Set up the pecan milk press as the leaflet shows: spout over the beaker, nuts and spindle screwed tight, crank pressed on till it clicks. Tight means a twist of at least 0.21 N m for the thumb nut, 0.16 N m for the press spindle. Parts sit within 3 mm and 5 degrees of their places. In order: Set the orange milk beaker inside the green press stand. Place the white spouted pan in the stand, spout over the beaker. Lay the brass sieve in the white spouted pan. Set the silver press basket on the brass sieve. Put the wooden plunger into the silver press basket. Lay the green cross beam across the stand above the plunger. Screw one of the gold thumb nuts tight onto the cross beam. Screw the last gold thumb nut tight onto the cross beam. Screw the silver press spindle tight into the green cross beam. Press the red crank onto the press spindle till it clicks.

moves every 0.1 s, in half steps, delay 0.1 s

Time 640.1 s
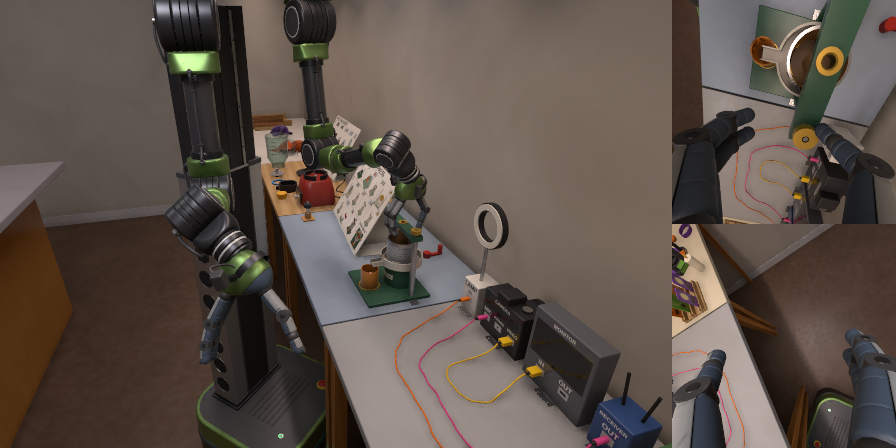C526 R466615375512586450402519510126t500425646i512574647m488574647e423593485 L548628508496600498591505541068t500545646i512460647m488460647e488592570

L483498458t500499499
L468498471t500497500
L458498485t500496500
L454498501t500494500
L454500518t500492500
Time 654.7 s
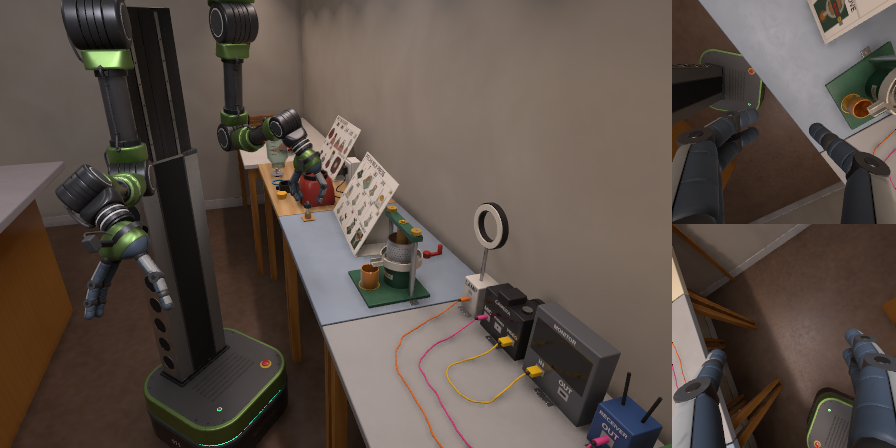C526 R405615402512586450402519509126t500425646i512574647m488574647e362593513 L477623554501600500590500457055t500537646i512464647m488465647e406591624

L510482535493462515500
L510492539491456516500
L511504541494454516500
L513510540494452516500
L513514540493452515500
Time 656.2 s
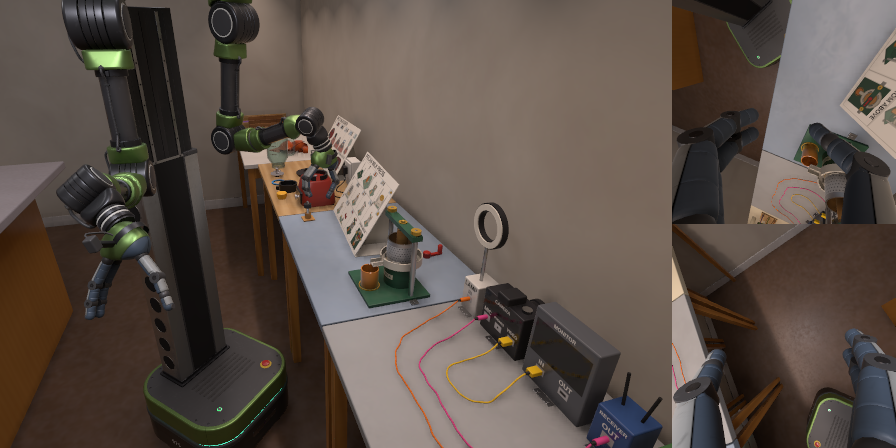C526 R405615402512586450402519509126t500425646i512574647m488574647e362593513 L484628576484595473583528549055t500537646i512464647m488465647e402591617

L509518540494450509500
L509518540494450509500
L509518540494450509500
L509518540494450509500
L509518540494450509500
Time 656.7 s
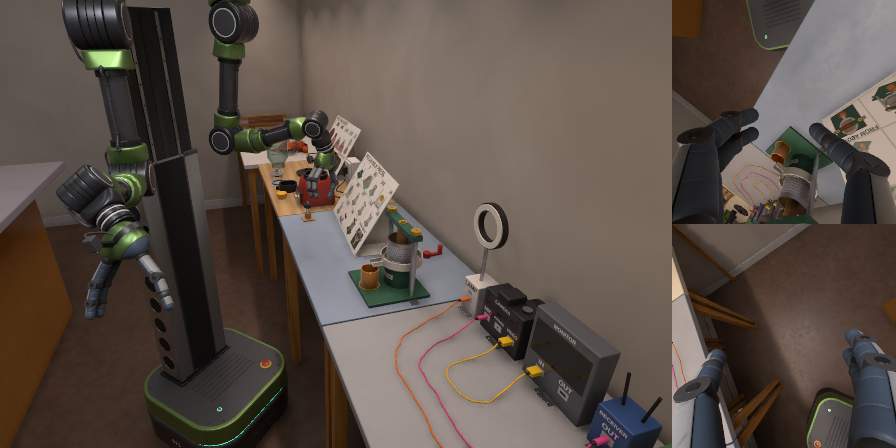C526 R405615402512586450402519509126t500425646i512574647m488574647e362593513 L486632584489592463558536573055t500537646i512464647m488465647e401591615

L509520540494450509500
L507520541496452508500
L507520541496452508500
L506520540496450508500
L504522541496450508500
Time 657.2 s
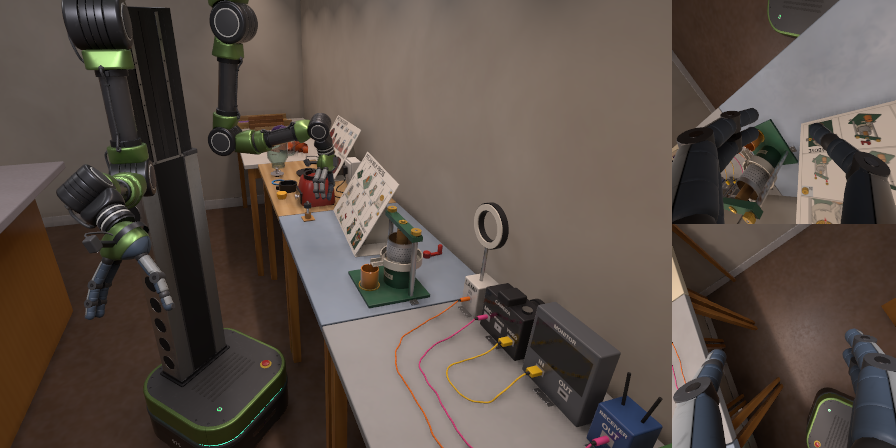C526 R405615402512586450402519509126t500425646i512574647m488574647e362593513 L489636592497590457528542587055t500537646i512464647m488465647e401591612

L503522539496450508500
L503522539495450506500
L503522539495450506500
L501524540496450508500
L501524540496450508500
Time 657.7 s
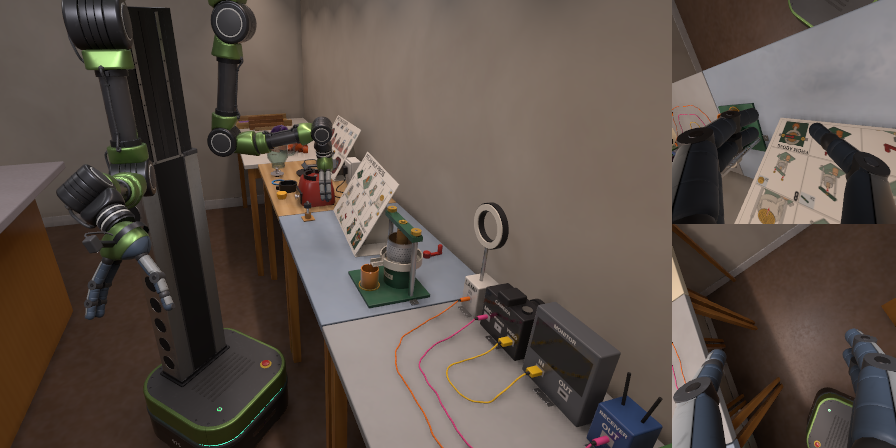C526 R405615402512586450402519509126t500425646i512574647m488574647e362593513 L490640599508589455497546589055t500537646i512464647m488465647e400591610

L500526539494450509500
L499526537494450509500
L500528534494450509500
L498528533494450509500
L497530531493450507500
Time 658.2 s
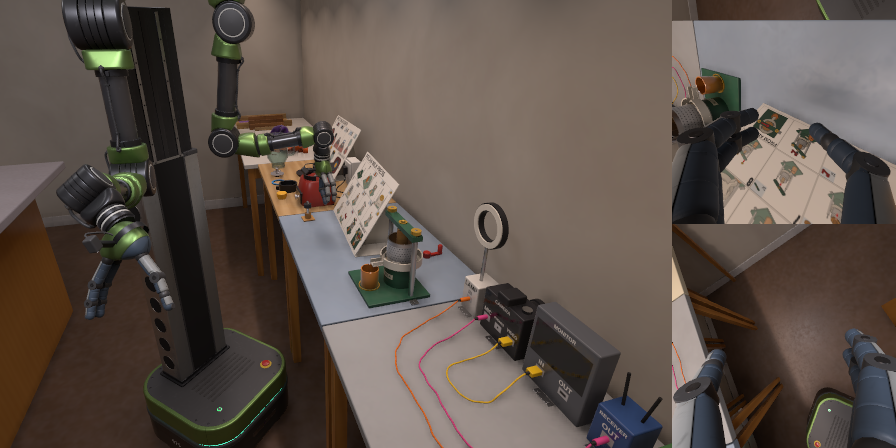C526 R405615402512586450402519509126t500425646i512574647m488574647e362593513 L490647607519588456461548578055t500537646i512464647m488465647e401591608

L496530529493452507500
L495530528493452507500
L497528527492452510500
L497526527492450510500
L497524524491450508500
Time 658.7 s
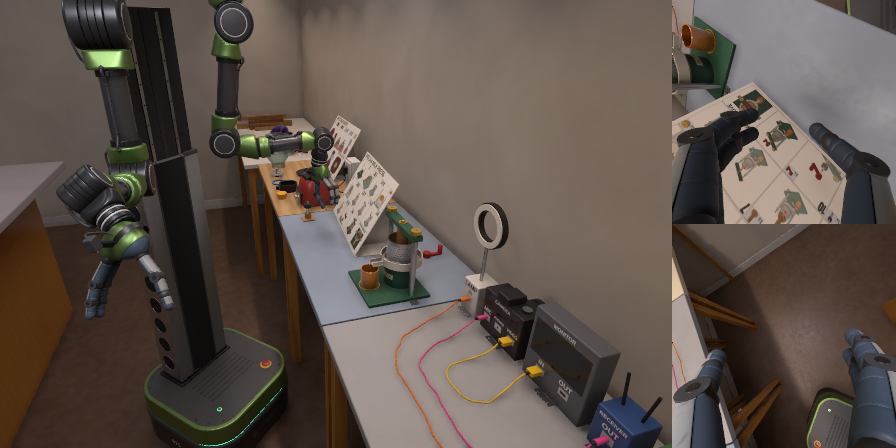C526 R405615402512586450402519509126t500425646i512574647m488574647e362593513 L490652612528587459436549560055t500537646i512464647m488465647e402591606

L496522522493450507500
L495518521493452507500
R497498502 L496512515496466505500
hold
hold
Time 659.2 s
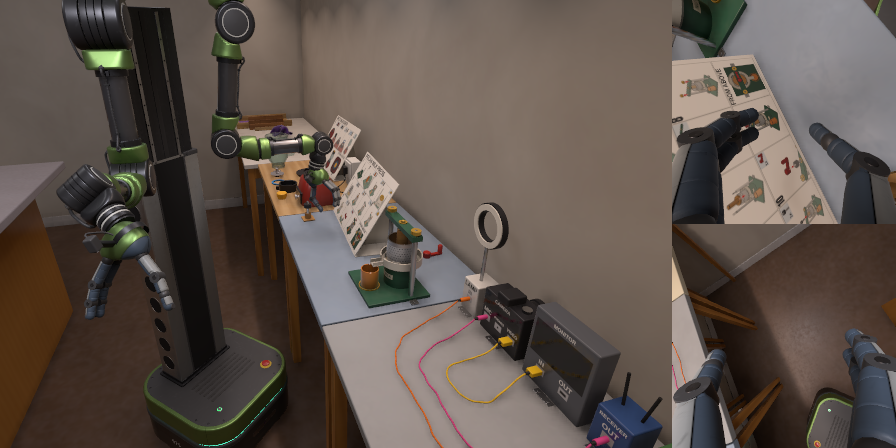C526 R405615402512586450402519509126t500425646i512574647m488574647e362593513 L490656616536587465419547534055t500537646i512464647m488465647e402591605

hold
hold
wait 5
L499504506497484502500
L498510511495468506500
L497512517493456507500
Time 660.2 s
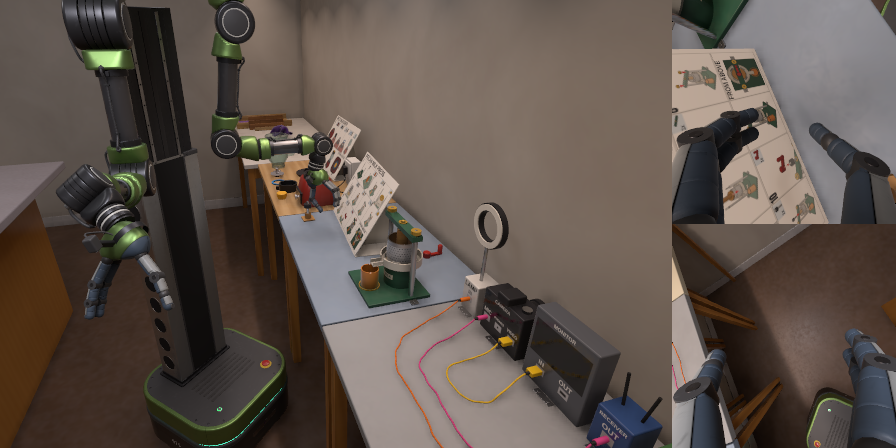C526 R405615402512586450402519509126t500425646i512574647m488574647e362593513 L490657617537587468415546524055t500537646i512464647m488465647e402591605

L496512519493452507500
L495510518493450507500
L494510516492450510500
L496508515492450510500
L496506515492452510500
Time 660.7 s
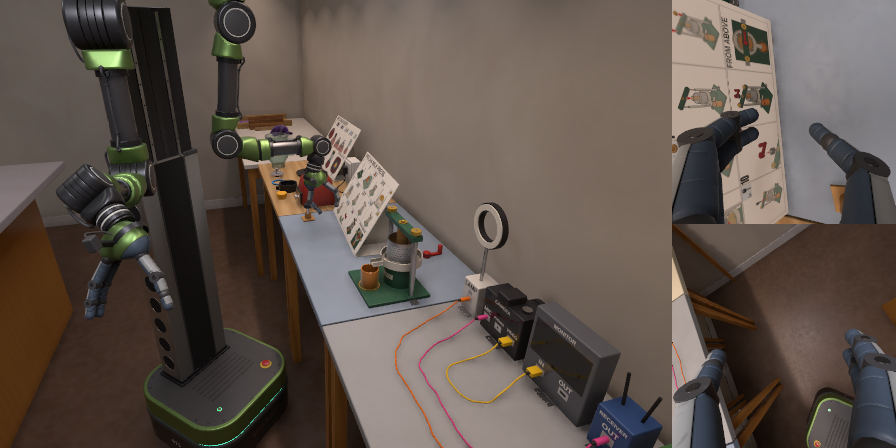C526 R405615402512586450402519509126t500425646i512574647m488574647e362593513 L489659620542588477409541491055t500537646i512464647m488465647e403591604

L495504513492452510500
L495502513492452510500
L493502515492450510500
L493500517492450510500
L491500518492450510500
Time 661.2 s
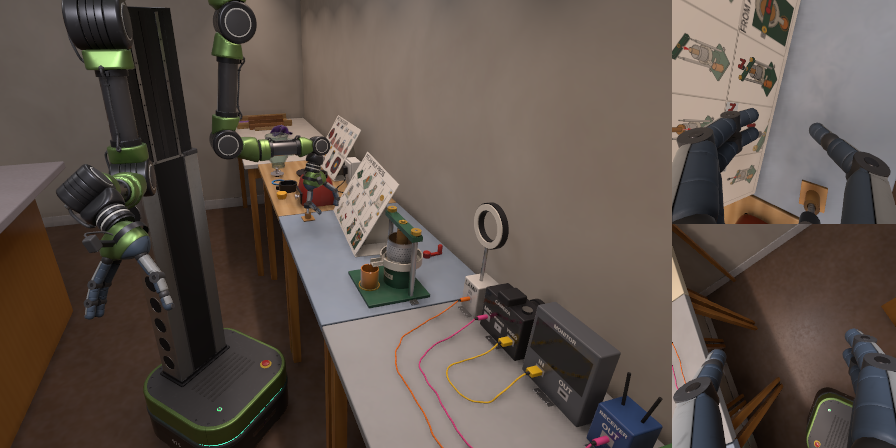C526 R405615402512586450402519509126t500425646i512574647m488574647e362593513 L488660623541590487415533458055t500537646i512464647m488465647e403591603

L490498521494450512500
L490496524494452512500
L491496526495452511500
L491494528495452511500
L489494530495450511500
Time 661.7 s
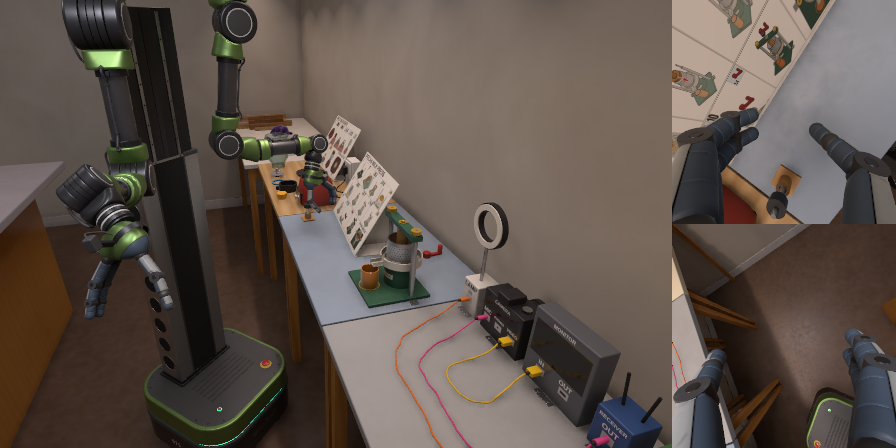C526 R405615402512586450402519509126t500425646i512574647m488574647e362593513 L487659628537593497431526433055t500537646i512464647m488465647e403591602

L487492531495450511500
L486492532495450511500
L485490535495450511500
L485490535494450509500
L483490536494450509500
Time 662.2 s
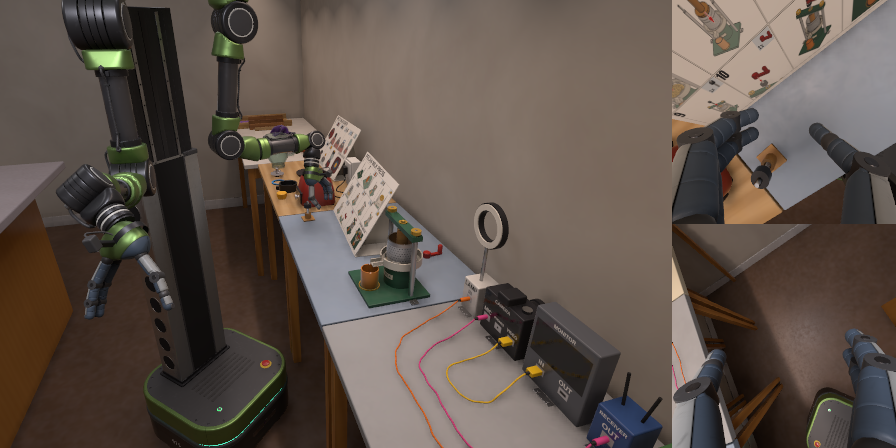C526 R405615402512586450402519509126t500425646i512574647m488574647e362593513 L484658634530595505457518412055t500537646i512464647m488465647e404591600

L482488534496450508500
L482488534496450508500
L480486534497450509500
L480486534494450509500
L478486535494452509500
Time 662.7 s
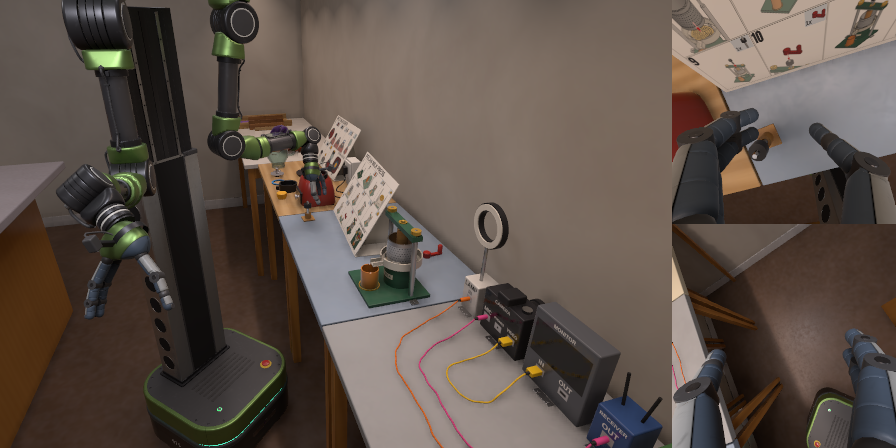C526 R405615402512586450402519509126t500425646i512574647m488574647e362593513 L480655641521597511490513401055t500537646i512464647m488465647e404591598

L478486535494452509500
L478484535493450507500
L477484530493450507500
L476484529493450507500
L475486527491450508500
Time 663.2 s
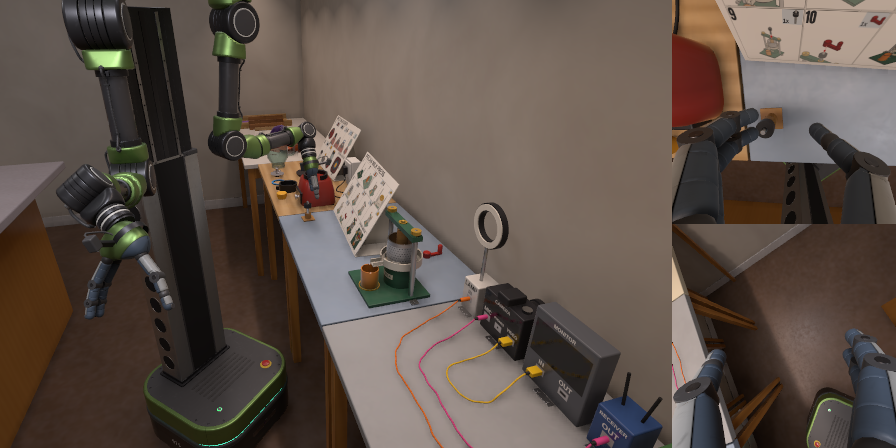C526 R405615402512586450402519509126t500425646i512574647m488574647e362593513 L476652648511599512524509403055t500537646i512464647m488465647e406591597

L475488524490450507500
L477490523489452505500
L476492522487452506500
L475494520487452506500
L475502517487452506500
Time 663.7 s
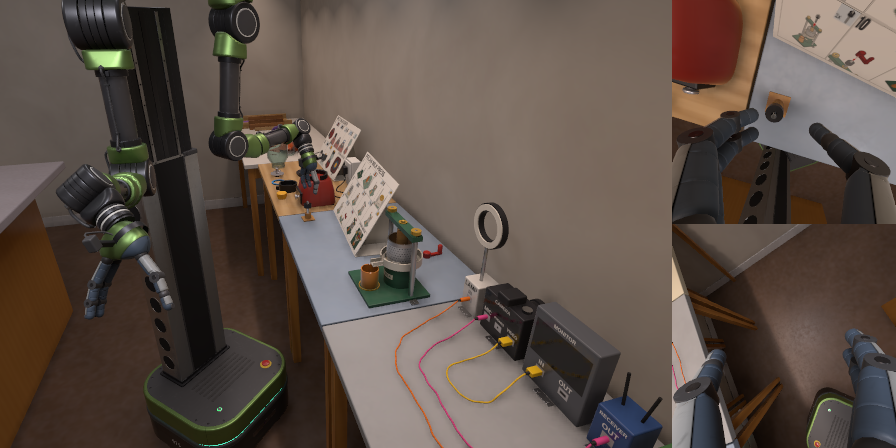C526 R405615402512586450402519509126t500425646i512574647m488574647e362593513 L470650652503600505558503418055t500537646i512464647m488465647e407591595

L480520514489458505500
L482538510491466504500
L488544508494478502500
L493542505
L497532502
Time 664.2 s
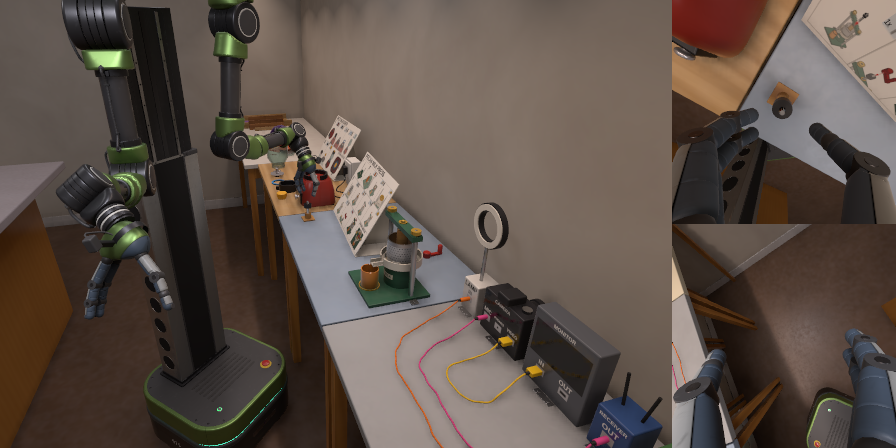C526 R405615402512586450402519509126t500425646i512574647m488574647e362593513 L468657654500600500572500431055t500537646i512464647m488465647e409591594

L498522501
hold
hold
hold
hold
L499522503t500495500i500505500m500505500
